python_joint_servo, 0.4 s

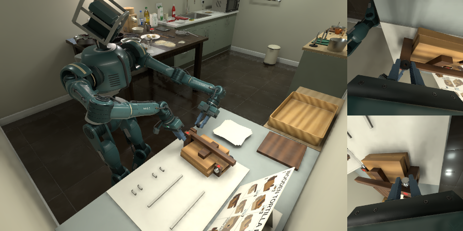R joints 96 28 -115 103 58 -52 16, 528 -60 107, 49 18 -85, -85 31 -42, 21. L joints 66 14 -49 42 -86 93 92, 575 65 126, -23 -67 -71, 94 -34 1, 26. Torso joints 464. Base. Camera 850 -778 824, -37 72 -59, 89 46 1
right.servo_j([1.680, 0.487, -2.010, 1.803, 1.018, -0.908, 0.282])
right.gripper.move(0.021)
left.servo_j([1.155, 0.236, -0.862, 0.737, -1.493, 1.618, 1.600])
left.gripper.move(0.026)
torso.move(0.464)
base.move(0.000, 0.000, 0.000)

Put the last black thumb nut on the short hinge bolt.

right.servo_j([1.677, 0.479, -2.006, 1.799, 1.013, -0.910, 0.289])
right.gripper.move(0.017)
left.gripper.move(0.000)
